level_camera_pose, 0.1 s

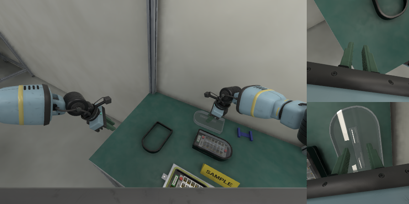R 324 610 462, -15 98 10, 50 -1 87, 38. L -197 531 353, 40 91 14, 33 1 -95, 20. Base. Head 0 46. Camera 650, 0 72 70, 100 0 0
R581653366485598510550499587038 L451633338540591514533501405020 B500500500 E500500

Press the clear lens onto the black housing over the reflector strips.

R581653366485598510550499587000
